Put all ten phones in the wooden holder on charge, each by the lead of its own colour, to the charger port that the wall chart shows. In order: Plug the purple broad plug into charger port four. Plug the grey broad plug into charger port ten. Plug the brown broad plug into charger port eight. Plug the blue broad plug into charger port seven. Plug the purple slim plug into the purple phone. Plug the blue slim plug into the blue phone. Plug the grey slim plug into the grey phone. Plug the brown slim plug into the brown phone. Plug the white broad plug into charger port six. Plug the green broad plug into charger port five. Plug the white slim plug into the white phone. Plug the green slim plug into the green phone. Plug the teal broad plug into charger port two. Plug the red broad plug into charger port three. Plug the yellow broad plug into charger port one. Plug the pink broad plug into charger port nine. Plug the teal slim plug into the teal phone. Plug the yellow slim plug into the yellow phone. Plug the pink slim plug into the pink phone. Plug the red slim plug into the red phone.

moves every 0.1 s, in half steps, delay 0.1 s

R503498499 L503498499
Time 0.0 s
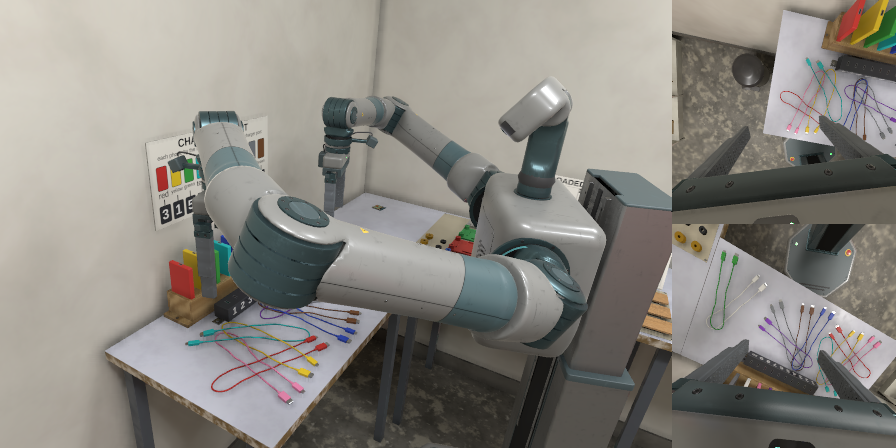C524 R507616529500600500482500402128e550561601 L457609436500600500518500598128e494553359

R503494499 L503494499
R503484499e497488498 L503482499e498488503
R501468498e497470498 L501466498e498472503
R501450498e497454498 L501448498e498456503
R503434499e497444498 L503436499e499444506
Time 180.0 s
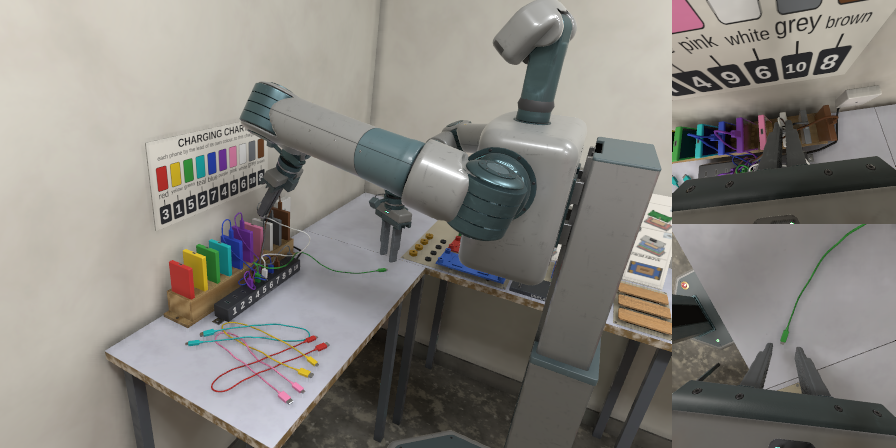C524 R553669573499600500453500588041e612581631 L454634568458587524550500587007e474539474

L506502494
L505502491
L505502491498500496500
L506504494495500490500
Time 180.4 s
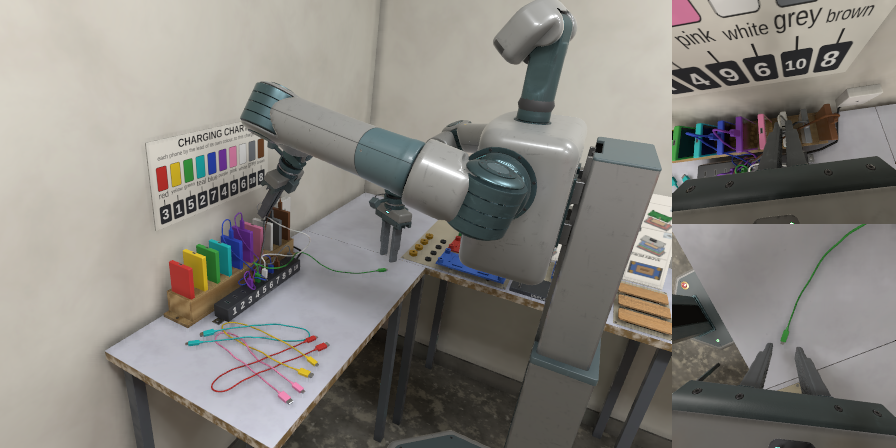C524 R553669573499600500453500588041e612581631 L454635568457587524550500587007e474539474

L502504497488500481500
L498506499484500472500
L498506499484500472500
L497508501487500478500
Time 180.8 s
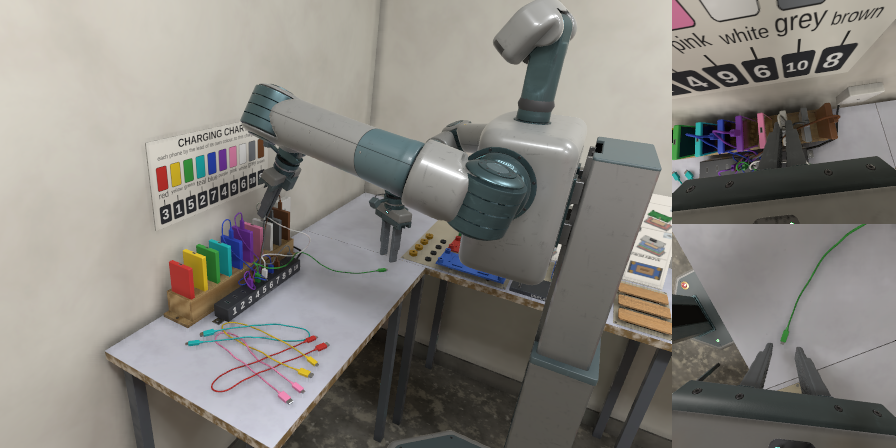C524 R553669573499600500453500588041e612581631 L454635568464591520550501587007e474541475

L498508499
L501508498497500493500
hold
hold
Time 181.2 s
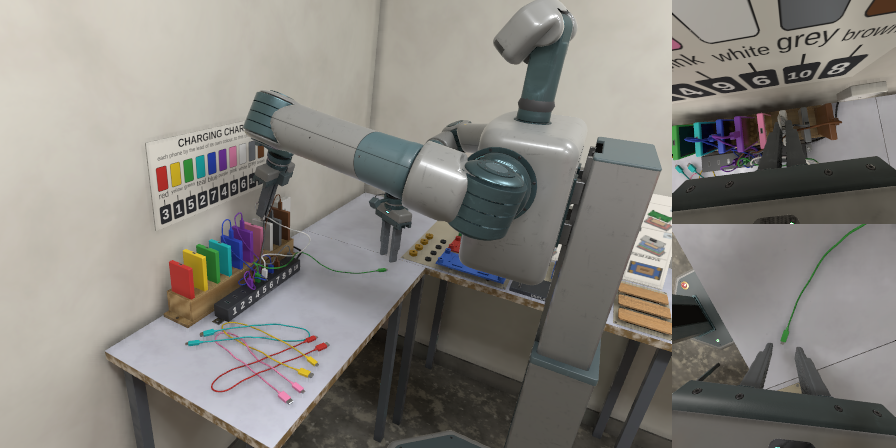C524 R553669573499600500453500588041e612581631 L453635569473595515550500587007e475544477

hold
L502514497
L502520497
L502524497
L502528497
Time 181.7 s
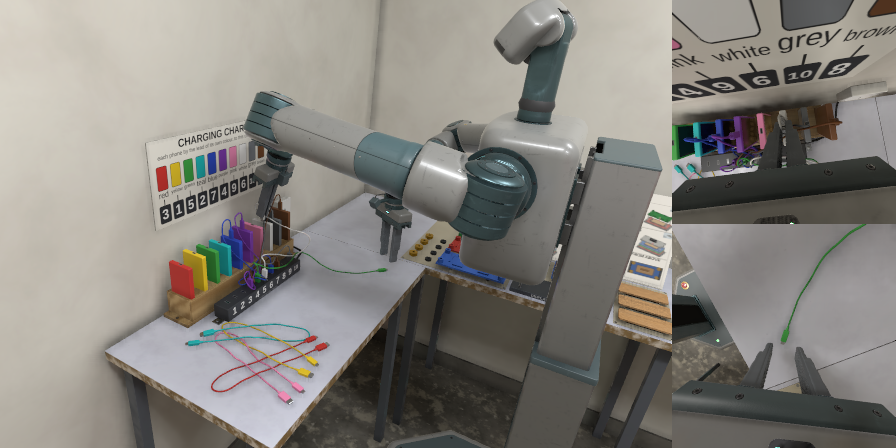C524 R553669573499600500453500588041e612581631 L453635569473595516550500587007e475544477

hold
hold
L501510494
L501502494
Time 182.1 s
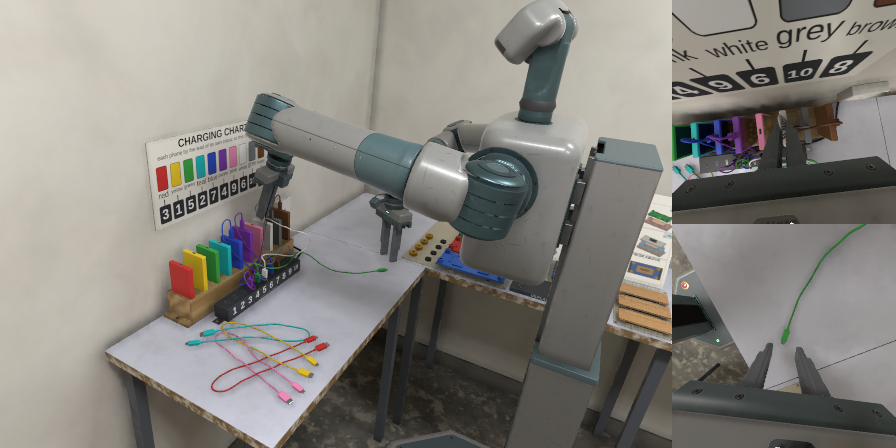C524 R554668573499600500453500588041e612581631 L453636569472595516550500587007e475545477

L501500494
L502500497
hold
hold
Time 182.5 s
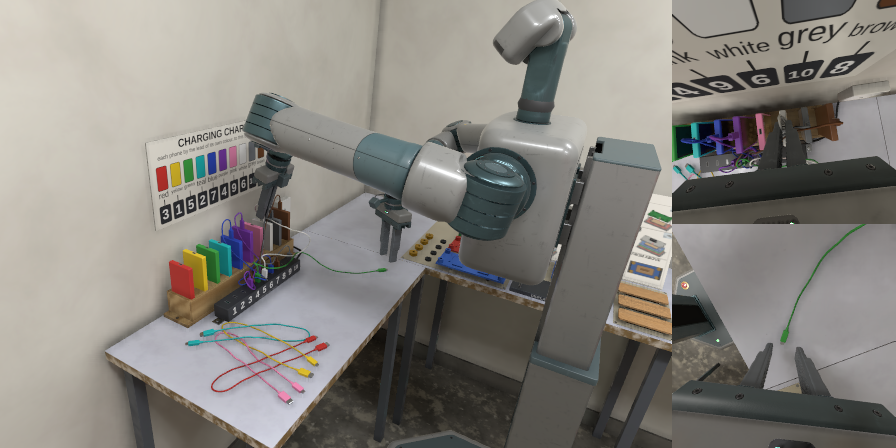C524 R553669573499600500453500588041e612581631 L453636569473595515550500587007e475545477

hold
R500502496501508498483 L502500497498500499511
R501510494501516498500 L503498495
R500524493501524498500 L506490494
R501538491500528500500 L509474493
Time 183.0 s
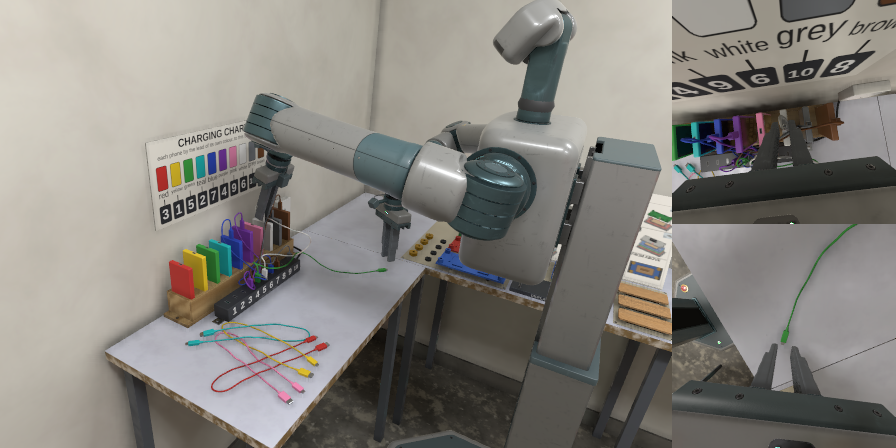C524 R553669573500600500457500590024e611582631 L453636568473595515550500587018e475545477

R501546491500524500500e491526492 L519452488
R501546494 L531436479502500501508
R500536496 L556430466503500499500
R500524496 L578438451
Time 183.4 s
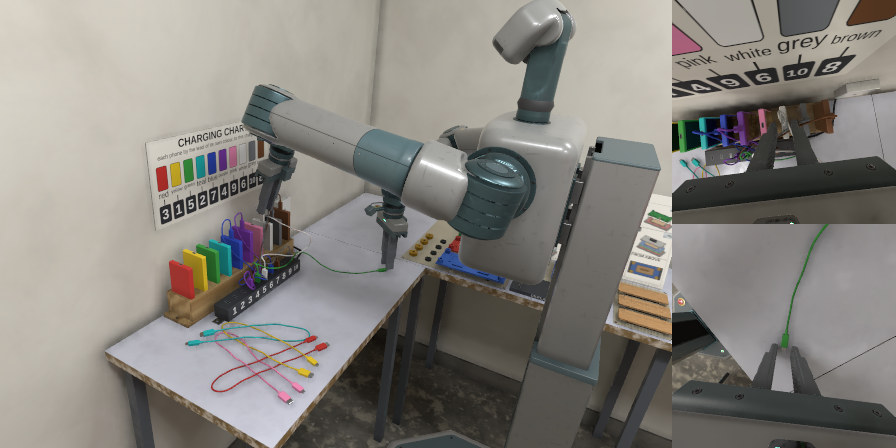C524 R553677572500600500468500595024e610586630 L458628566473595515550500587026e474538474

R499512497 L593458442504502493500
R501504498502500501475 L599478436506502487500e484464446
R501502498 L591496438510502480500
R501498498 L582508442514504473500
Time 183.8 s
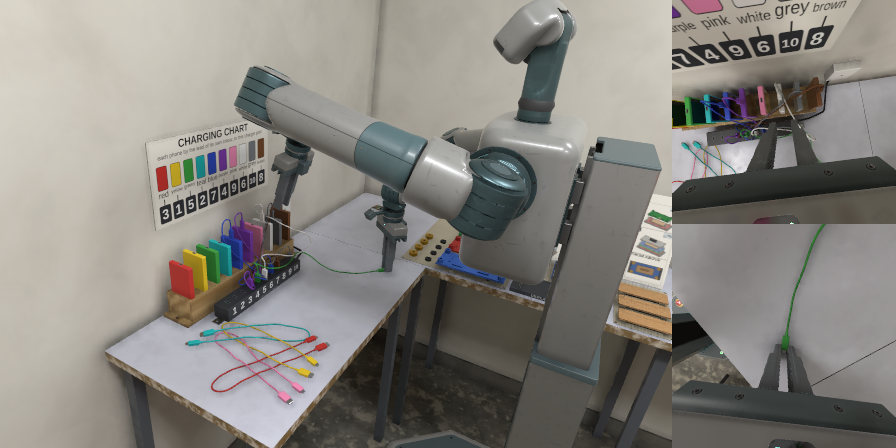C524 R553679572500600500468500595012e610587630 L471623559477596518551496586026e473532468

R501488498 L573514448518504471500
R498472496500500500500 L570516449520506467500
R486448492493498503500 L569516451520506467500
R470428484486494508500 L569516451520506467500
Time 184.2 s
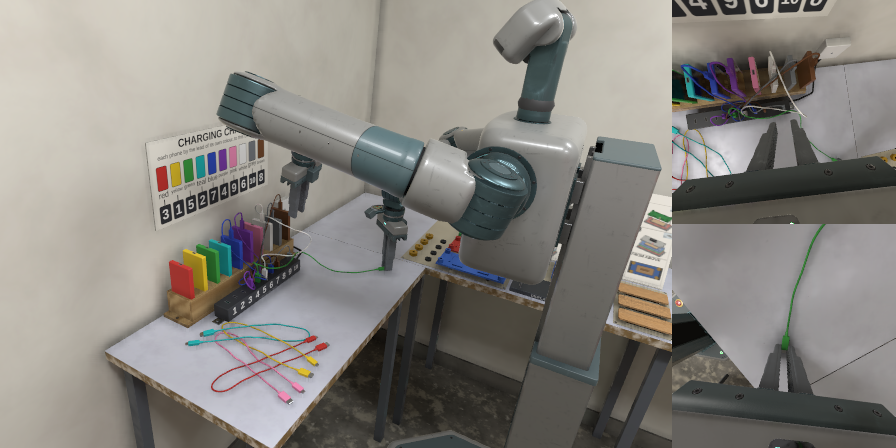C524 R553677572500600500468500595011e610587630 L482625551491596527551481584026e468533456

R436418471470484519500 L568514452520506467500
R401416459456476530500 L568516452520506467500e473552416
R370416448445470541500 L567514451520504467500
R351414441438468549500 L567514451520504467500
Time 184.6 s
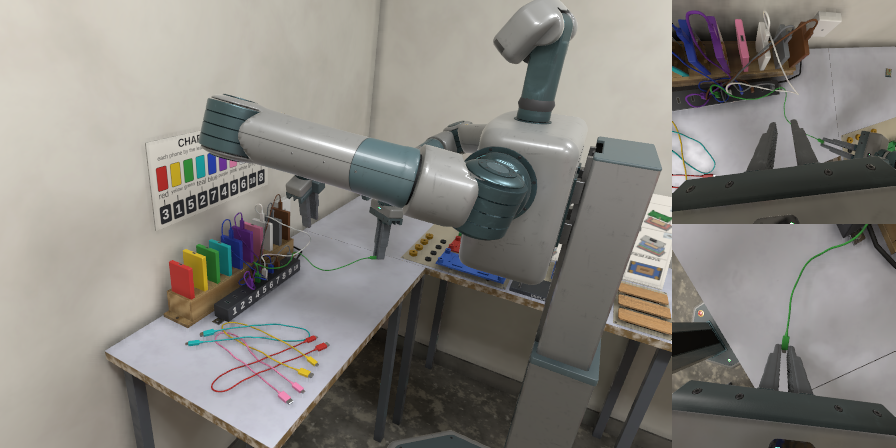C524 R543665568491598484459511591011e612582631 L493628543509592537548463579026e463541442

R342412440435468557500e499512497 L562514455519504469500
R340410441436470560500e488530493 L554518465518504474500
R344414441440474562500e472546485 L535524484513504478500
R356424444446478559500 L517528503509504485500
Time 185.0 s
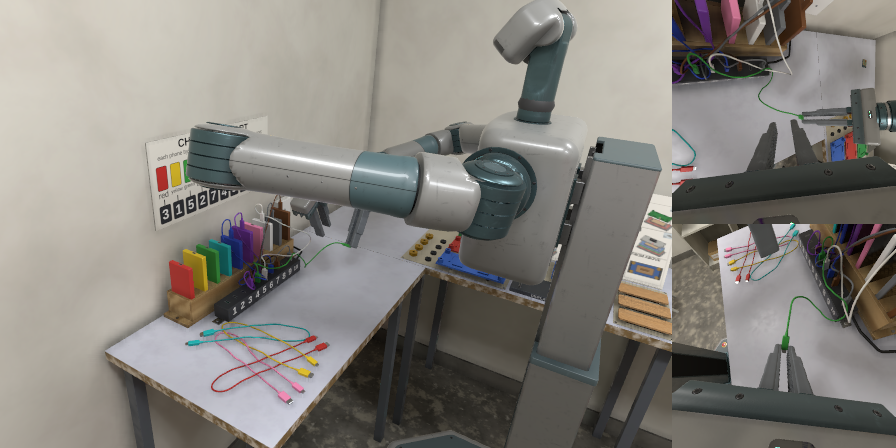C524 R516650557470578445436527572011e612584631 L503631537525585547542447573026e460551428

R384450449458486547500 L499530521505502491500
R415472456470492534500 L490530529
R448490466483496520500 L489524526
R474500477 L491518518
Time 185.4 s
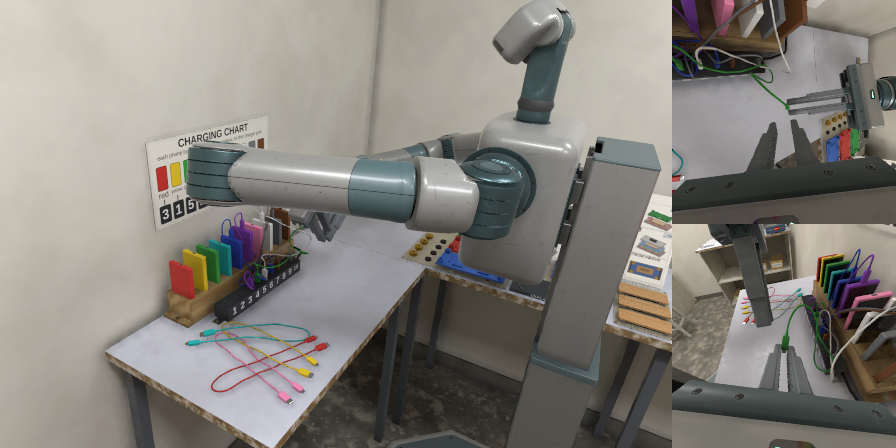C524 R501644551460559430427525563011e607591628 L502636540529583548541444572026e459556429

R490502485 L497508510
hold
hold
hold
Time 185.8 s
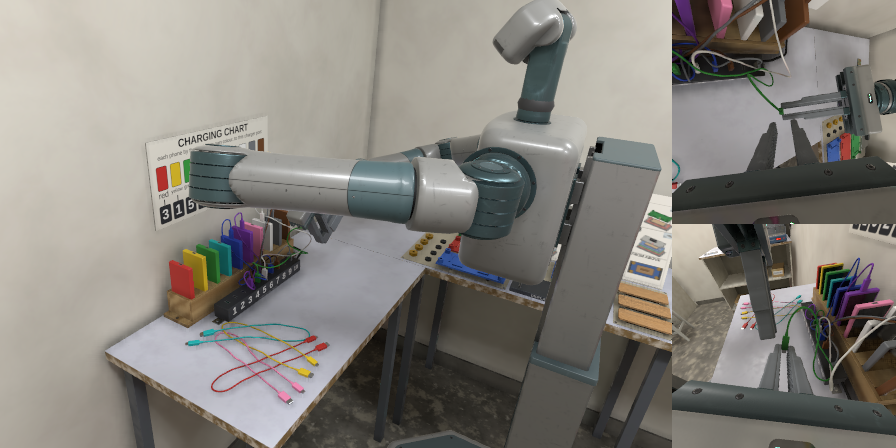C524 R499644549459557428426525562011e605594627 L501637542529583549541444572026e460558431

hold
L499502502
L494504506
L488508512
L482512517
L480514521
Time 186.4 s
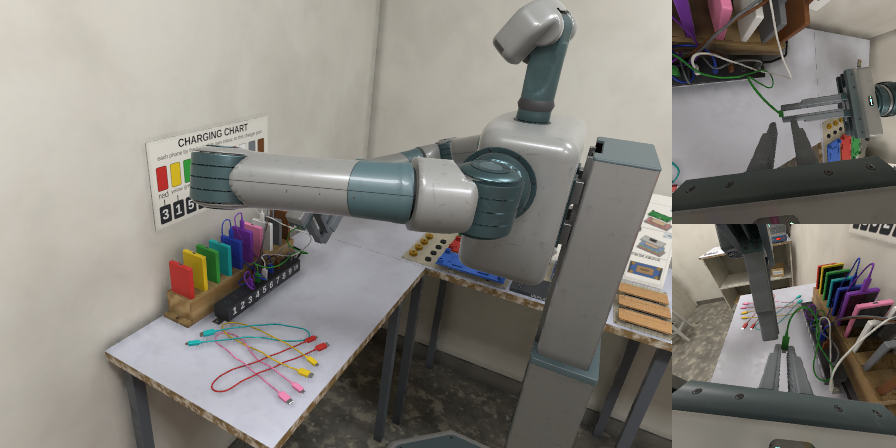C524 R499644548459557428426525562011e605594627 L500638543529583549541444572026e460559432

L480514521
L485510517
L491508511
hold
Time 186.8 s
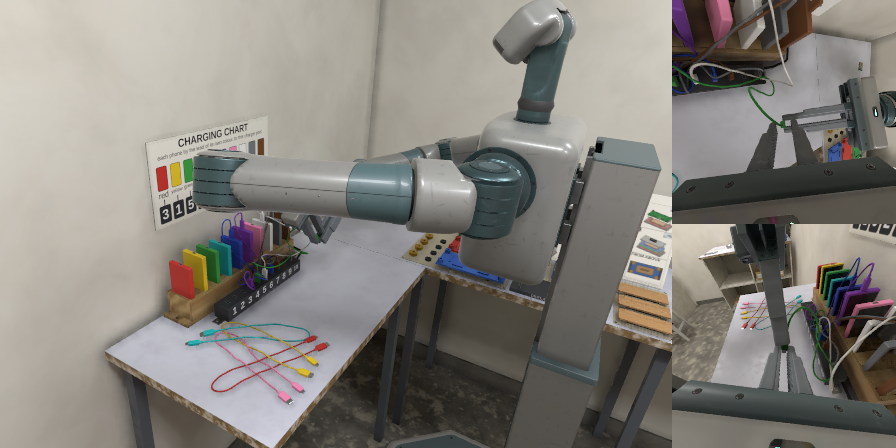C524 R499644548459557428426525562011e605594627 L497641547529583548541444572026e460561435

hold
hold
L499498497500500500474
hold
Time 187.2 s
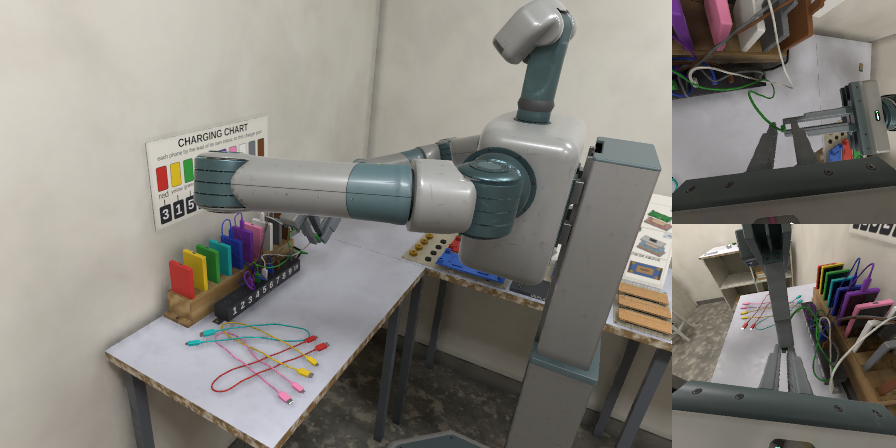C524 R499644548459557428426525562011e605594627 L496641548529583549541444572025e460562435

hold
hold
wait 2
R501498498502500501518
hold
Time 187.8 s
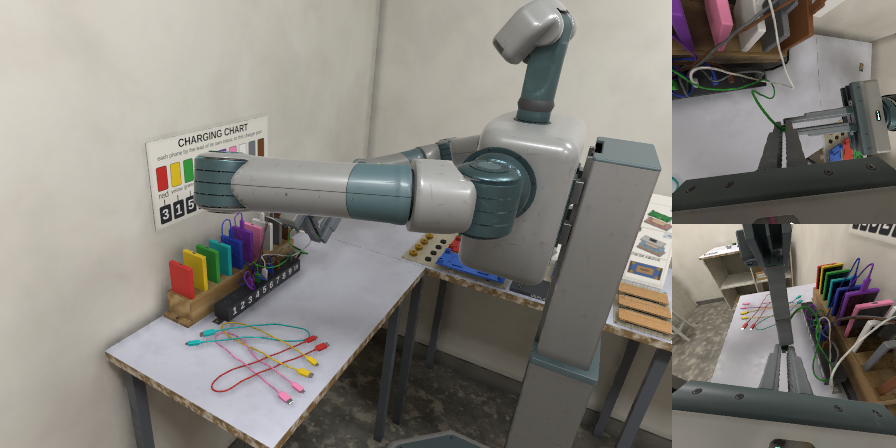C524 R499644549459557428426525562011e605594627 L496641548529583548541444572007e460562435

hold
R501498498500500500500
R507494504
R515488518
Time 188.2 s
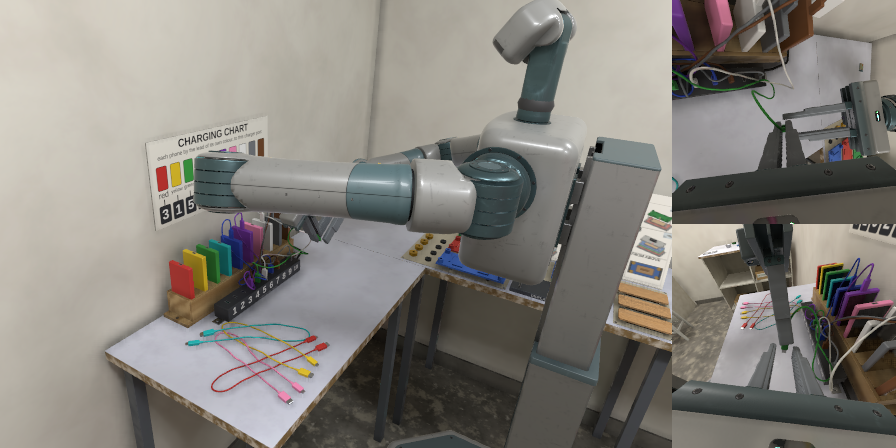C524 R499644549459557429426524562029e605594627 L496641548529583548541444572007e460562435

R534478544 L497496493499500502500
R556466573 L488494488499498506500e499486497
R578458596 L465488472496496514500e499466490
R591454613 L436480452492494525500
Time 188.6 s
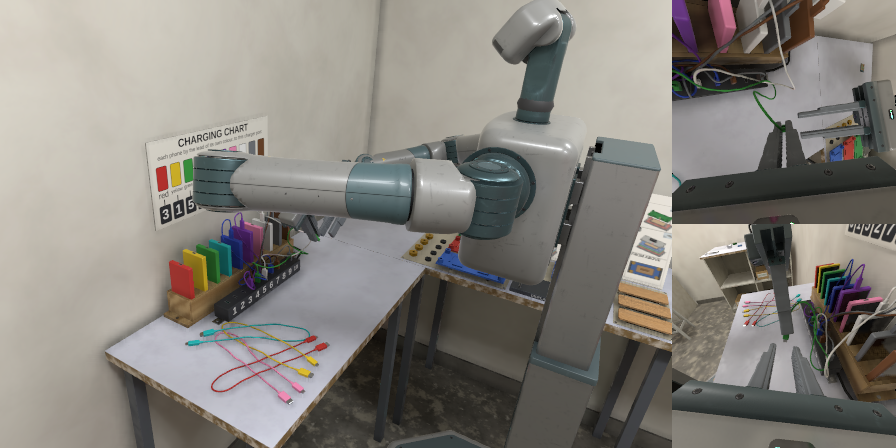C524 R504641556459557429426524562029e611592628 L495641547527583548542445572007e460561434

R596456616 L404470431486494536500
R594458612 L378466412482492545500
R577464593 L361460402479490550500e507416450
R558472567 L354456398479488555500
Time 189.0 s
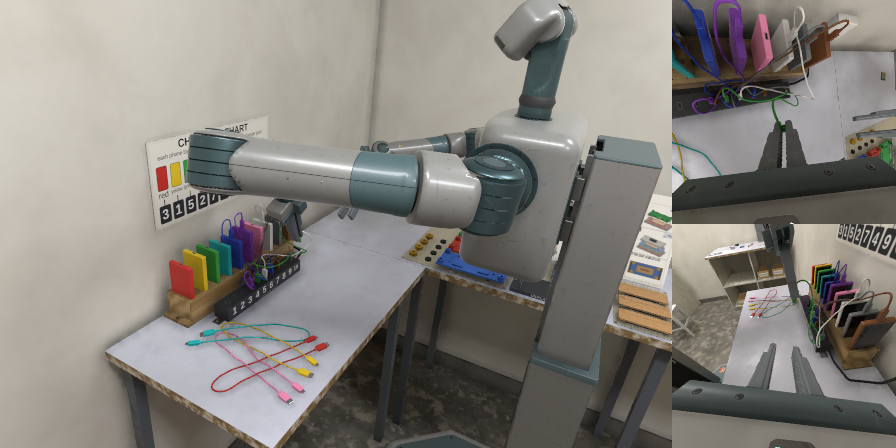C524 R520634577458557429426524563029e632584631 L477636534506591542549461578007e460548426

R537482539 L350452396479488555500
L350450396478488557500
R509494505 L350454405480488553500e511448462
L352462425483490548500e509460477
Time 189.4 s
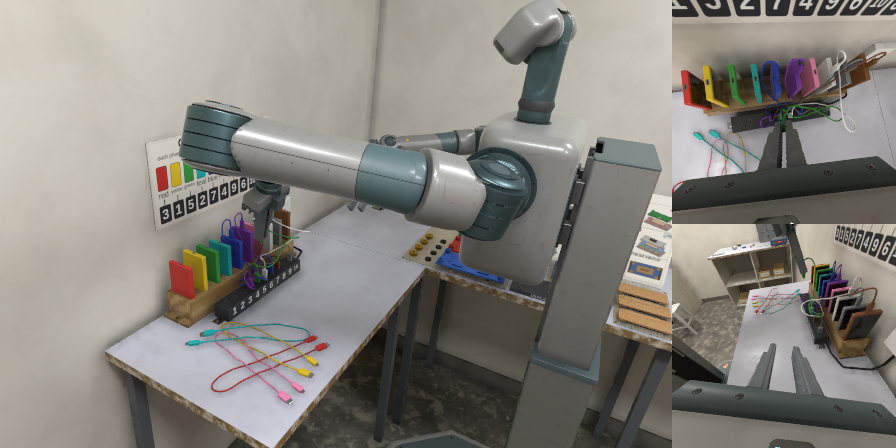C524 R524632582459557429426524562029e637582632 L457630521480593532552482584007e461540420

L357478458487492537500
L368498495490494524500
L388512519
L419520526498498508500
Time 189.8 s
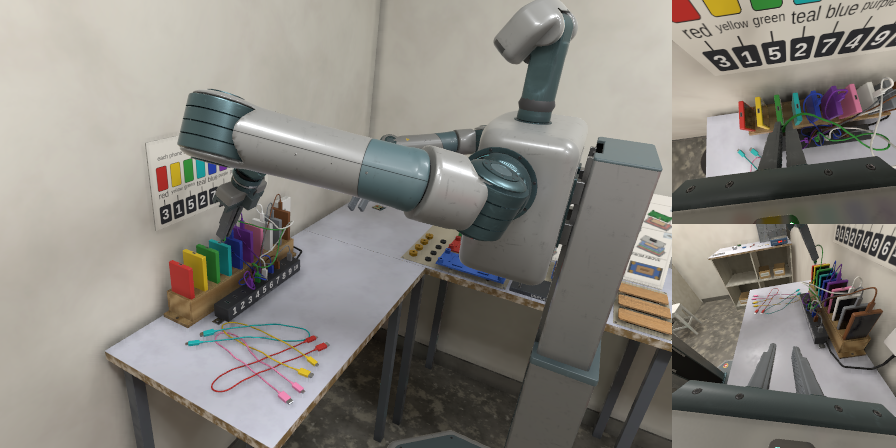C524 R525632582459557429426524562029e637582632 L435627515462589524550498586007e462536418

L448516520
L475510511
L491504504
L497500501
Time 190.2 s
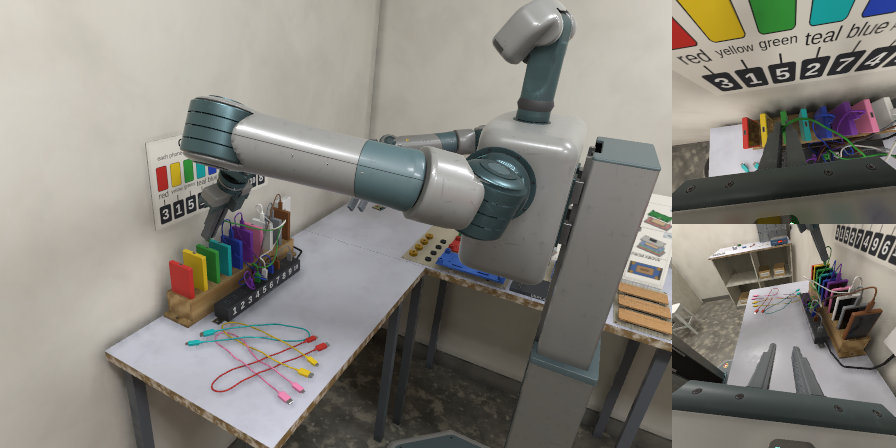C524 R525632582459557429426524562029e637582632 L426630518459588523550500587007e461539423

hold
hold
hold
hold
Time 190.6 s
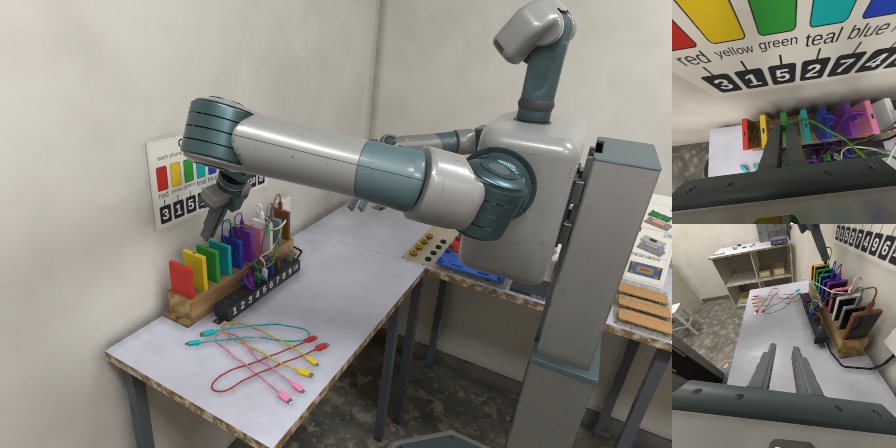C524 R525632582459557429426524562029e637582632 L425630518459588523550500587007e461539423

L501510498
L498522499
L498526499
L499520497
L501510498
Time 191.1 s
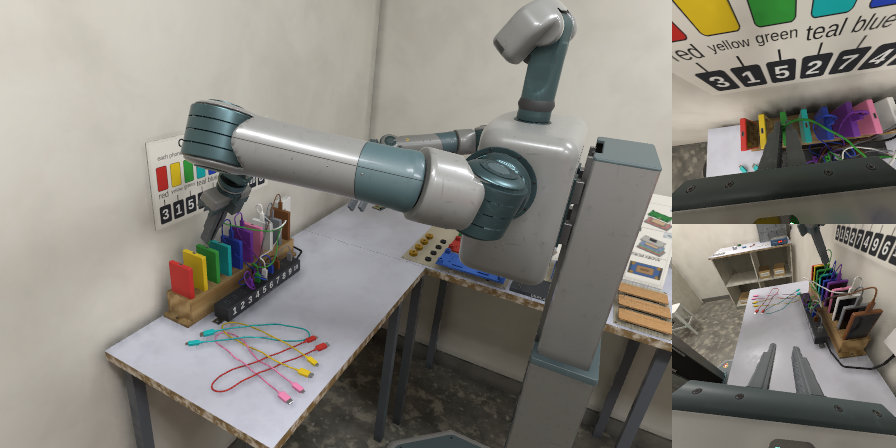C524 R525632582459557429426524562029e637582632 L425633518459588523550500587007e461541424

L505504496
L506502494
L505502491
L505504491499500495500
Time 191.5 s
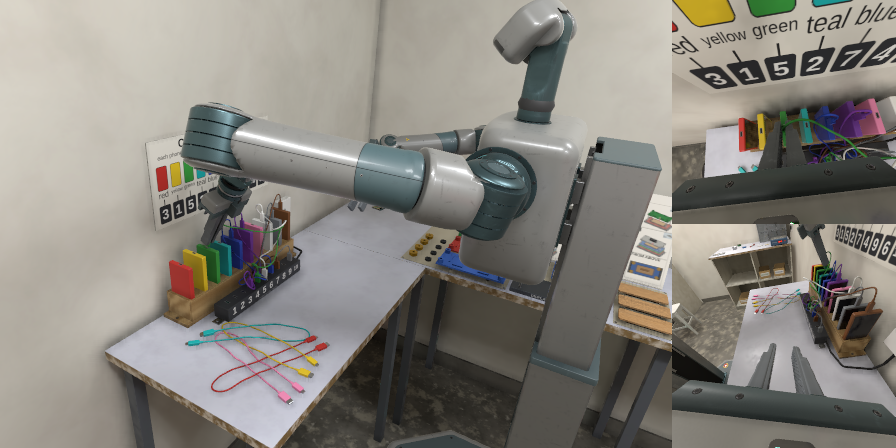C524 R525632582459557429426524562029e637582632 L426634518459588524550500587007e461541424

L504504493495500490500
L502506497489500479500
L499506497483500474500
L497508501484500472500e502502548
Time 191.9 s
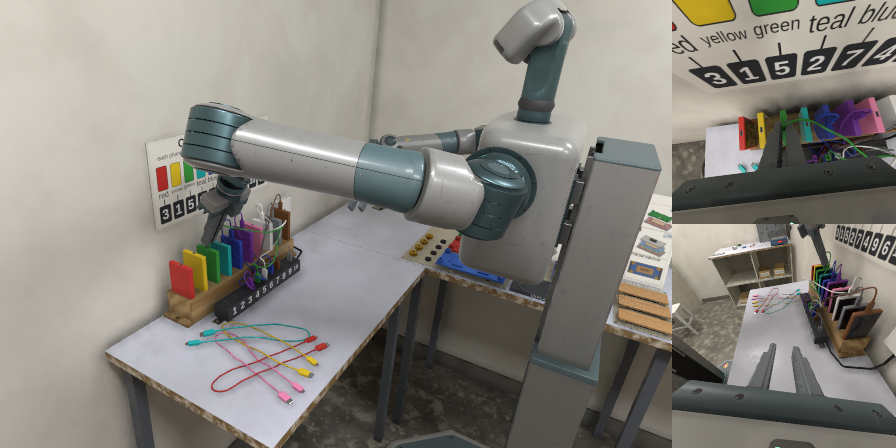C524 R525632582459557429426524562029e637582632 L425634518464591521550500587007e461541426

L497508501487500478500
R499498497 L498508499
hold
hold
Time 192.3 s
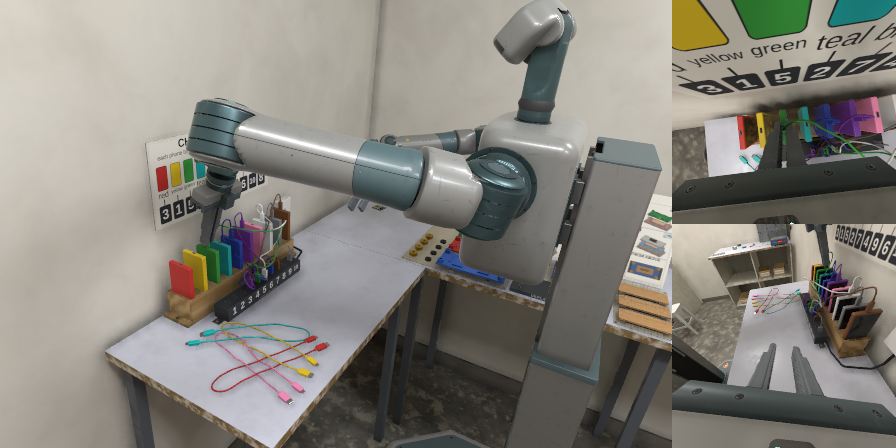C524 R525632582459557429426524562029e637582632 L425634519474595515550500587007e461541430

hold
hold
L502514497
L502520497
L502526497
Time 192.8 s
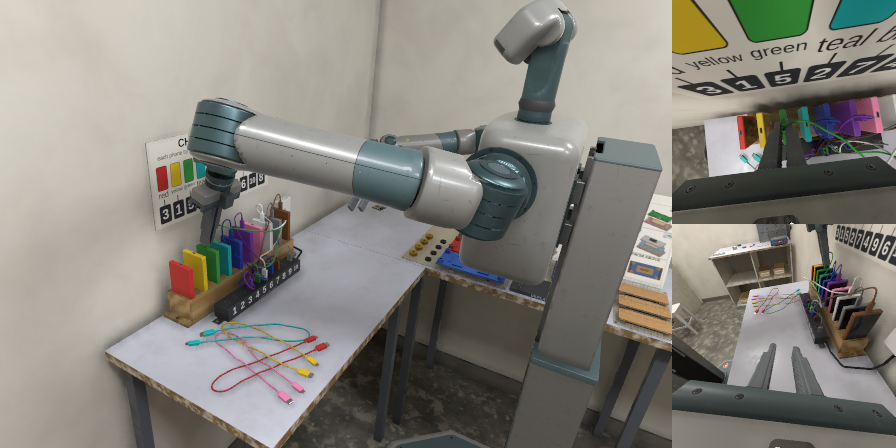C524 R525632582459557429426524562029e637582632 L425634519474595515550500587007e461541431

L500530496
hold
hold
L502512497
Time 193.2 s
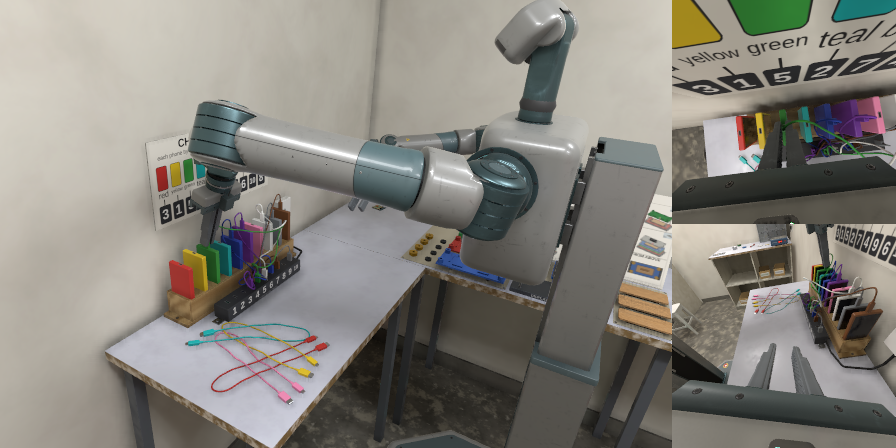C524 R525632582459557429426524562029e637582632 L425635519474595515550500587007e461542431

L502504497
L502502497
hold
hold
